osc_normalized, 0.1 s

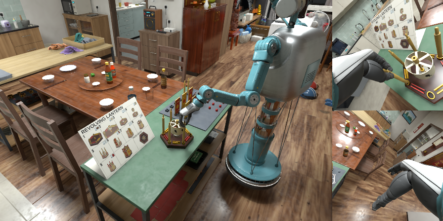R 460 -109 691, 0 0 -100, 100 0 0, 96, tips 15 -12 123, 21 106 124, 4 106 125. L 151 743 183, 2 4 -100, -26 -97 -4, 5, tips 15 -40 125, 21 -60 126, 4 -60 126. Base. Camera -550 1433 927, 65 -51 -55, -62 -79 0

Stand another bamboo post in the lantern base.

[0.000, 0.000, 0.000, 0.000, 0.000, 0.000, -1.00, 0.000, 0.000, 0.000, 0.000, 0.000, 0.000, 0.000, 0.000, 0.000, 0.002, 0.000, -0.013, 0.000, 0.000, 0.000, 1.00, 0.000, 0.000, 0.000, 0.000, 0.000, 0.000, 0.000, 0.000, 0.000, 0.000, 0.000, 0.000]
